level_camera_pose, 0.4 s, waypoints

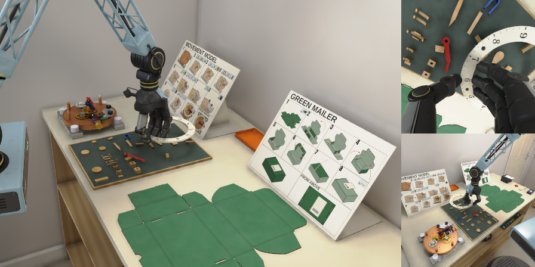R -135 712 1300, 3 100 2, 50 -4 87, 17, tips 0 -25 175, 30 23 178, 0 16 178, -30 23 178. Base. Camera 804, 2 47 88, 100 -5 0
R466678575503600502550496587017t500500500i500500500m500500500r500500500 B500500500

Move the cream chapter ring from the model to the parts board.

R466682575504600502550496587003t500528488i500482494m500483493r500482494
